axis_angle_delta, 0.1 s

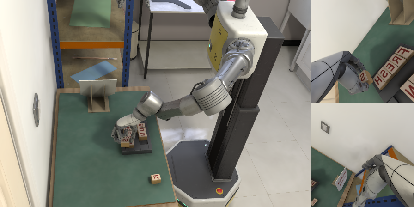R 537 2 567, 0 0 -100, 100 0 0, 104, tips 9 -10 133, 25 112 135, 7 113 135, -11 113 131. L 572 361 98, -4 22 -98, -99 10 6, 33, tips 14 -25 134, 25 -74 135, 7 -74 136, -11 -45 61. Base. Camera 665 1361 1223, -15 -73 -66, -99 11 10

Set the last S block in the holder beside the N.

right position: 0.0 0.1 0.0; rotation: -0.72 -0.68 0.14 0.1
left position: -5.9 -2.6 -0.4; rotation: 0.02 0.26 0.97 6.2; gripper: 1.9; thumb: 0.1 -1.5 -0.3; index: -0.1 0.6 -0.2; middle: 0.0 0.7 -0.3; ring: -0.1 -0.2 -0.1
base: 0.0 0.0 0.0
